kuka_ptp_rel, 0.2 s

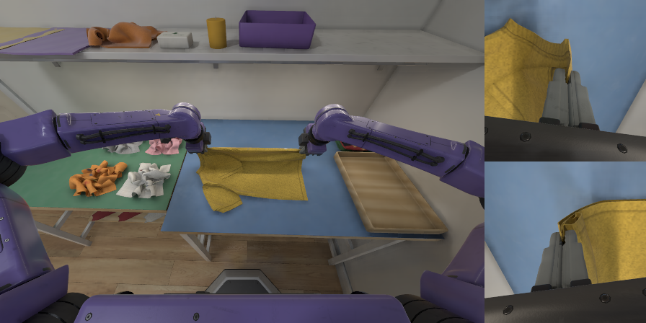R joints 112 57 71 111 -75 -84 -9, 561 -237 108, 42 -1 -91, -91 2 -42, 4. L joints 122 39 59 106 -71 -74 -5, 569 151 109, 42 0 -91, 91 -1 42, 4. Torso joints 604. Base. Head 0 50. Camera 127 0 556, 64 0 -77, 0 -100 0

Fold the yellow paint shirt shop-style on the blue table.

R: PTP_REL {A1 -3.58, A2 -2.34, A3 1.00, A4 -4.51, A5 -1.99, A6 2.27, A7 -2.24}
R: GRIP(5.8)
L: PTP_REL {A1 -3.03, A2 -2.21, A3 -0.14, A4 -4.55, A5 -1.30, A6 2.23, A7 -2.26}
L: GRIP(0.0)
